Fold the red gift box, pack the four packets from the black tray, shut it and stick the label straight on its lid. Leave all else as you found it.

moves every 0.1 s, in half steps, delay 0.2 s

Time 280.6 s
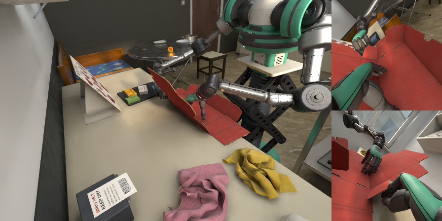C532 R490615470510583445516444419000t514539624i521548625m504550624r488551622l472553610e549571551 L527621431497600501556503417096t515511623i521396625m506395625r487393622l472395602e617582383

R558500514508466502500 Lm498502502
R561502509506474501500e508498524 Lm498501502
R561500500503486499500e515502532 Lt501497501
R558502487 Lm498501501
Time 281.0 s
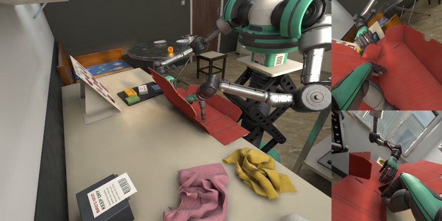C532 R503615473522586455540450423000t514539624i522548625m504550624r488551622l472553610e548569552 L527621431497600501556503417096t515510623i521396625m505395625r487393622l472395602e617582382

R543500468 Lm498500501
R528500449i500502500
R512500437 L502524496m498500501
R500502435 Lt502498500m497499501
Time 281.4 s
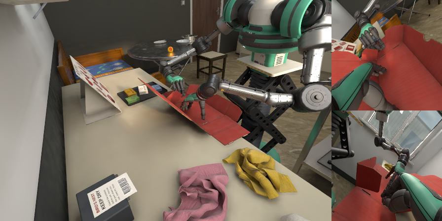C532 R514614469524587456543450424000t514539624i522548625m504550624r488550622l472553610e552570557 L527621431498600501556502417096t514510623i521396625m505395625r487393622l472395602e617582382

R483502437r500501500
R473500443
R478500464 Lt503497501
R493496492t501504499
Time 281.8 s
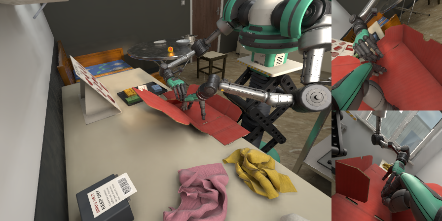C532 R514615456524587456542450425000t514539624i522548625m504550624r488550621l472553610e549572549 L527621431498600501556502417096t514510623i521396625m504394625r487393622l472395602e617582382

R515474532500504500500
R531446567500508500500t501503499i501505501e526486599 Lm497499502
R523426582500512500500t501501499i501506501m500502500r500503500l500502500e528472611 L501524498
R506424584498516499500t500499500i501506501m500504501l500503500e530464603
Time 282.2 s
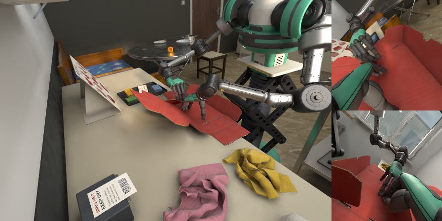C532 R514611457523587456541450424000t514539624i522548625m504550624r488551622l472553610e549572548 L527621431498600501556502417096t515510623i521396625m505394625r487393622l472395602e617582382

R496452597495528497500t500491501i501513501m500510501r500507500l500508500
R493488611493540496500t500486501i501514500m500515501r500513500l499512500 Lm497498501
R495512619491548495500t501483500i500518500m500517500r500517500l499516500
R498524618491550495500i499515500m500512500l500512500 L501524498t503498501m496498501
